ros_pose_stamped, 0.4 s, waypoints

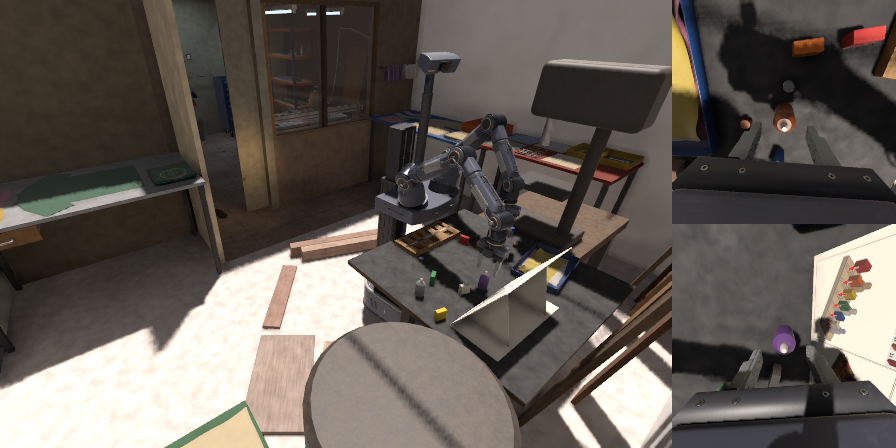R 592 -349 902, 0 0 -100, 100 -7 0, 60. L 477 27 901, 1 0 -100, -100 3 -1, 61. Base. Camera 989 -1538 1759, -64 58 -51, 67 74 0
right_pose: {position: {x: 0.5925, y: -0.3490, z: 0.9017}, orientation: {x: 0.730, y: 0.683, z: -0.001, w: 0.002}}
right_gripper: {position: 0.0603}
left_pose: {position: {x: 0.4774, y: 0.0270, z: 0.9014}, orientation: {x: -0.698, y: 0.717, z: -0.002, w: 0.001}}
left_gripper: {position: 0.0610}
base: {forward: 0.0000, left: 0.0000, turn_left: 0.000}

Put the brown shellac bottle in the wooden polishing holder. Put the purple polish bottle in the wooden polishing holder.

right_pose: {position: {x: 0.5931, y: -0.3479, z: 0.8620}, orientation: {x: 0.730, y: 0.684, z: 0.005, w: 0.005}}
right_gripper: {position: 0.0553}
left_pose: {position: {x: 0.4772, y: 0.0284, z: 0.8609}, orientation: {x: -0.699, y: 0.715, z: -0.004, w: 0.003}}
left_gripper: {position: 0.0540}
base: {forward: -0.0002, left: -0.0001, turn_left: 0.000}
